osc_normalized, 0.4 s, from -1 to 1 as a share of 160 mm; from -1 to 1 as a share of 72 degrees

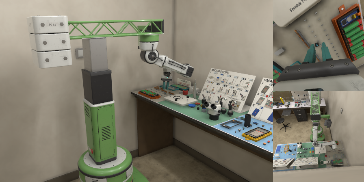R 703 288 61, -17 -6 -98, -93 33 14, 24. Base. Camera -643 -1449 671, 49 83 -28, 86 -51 -3

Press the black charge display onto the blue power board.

[0.019, 0.004, -0.018, -0.002, 0.002, -0.003, 0.49, 0.000, 0.000, 0.000]
